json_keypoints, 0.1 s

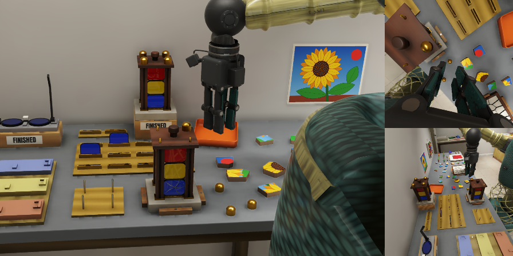R 580 122 974, 0 0 -100, 57 -82 0, 25. Base. Camera -481 383 1426, 90 -17 -40, -17 -98 3
{"arm": {"points": [580.2, 122.1, 1093.6, 567.0, 140.7, 973.7, 592.5, 104.2, 973.4]}, "base": [0.0, 0.0, 0.000]}

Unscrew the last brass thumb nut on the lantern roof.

{"arm": {"points": [580.0, 125.8, 1108.4, 576.4, 148.4, 988.5, 583.3, 104.4, 988.3]}}
